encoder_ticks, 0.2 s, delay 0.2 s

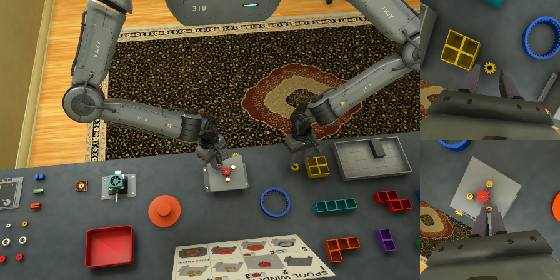R joints 50 30 -102 105 -40 -48 -78, 331 -38 886, 25 21 -95, 64 -77 0, 12. L joints 62 50 -124 110 -26 -51 -36, 334 263 865, 33 8 -94, 23 -97 0, 44. Torso joints 687. Base. Camera 768 -125 1942, -45 6 -89, 10 99 1
2618,2388,884,3241,1592,1501,1157,12,2753,2612,637,3300,1754,1467,1639,44,687,0,0,2048

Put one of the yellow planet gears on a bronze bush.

2619,2389,884,3242,1592,1501,1157,7,2751,2598,623,3276,1775,1477,1631,44,687,0,0,2048
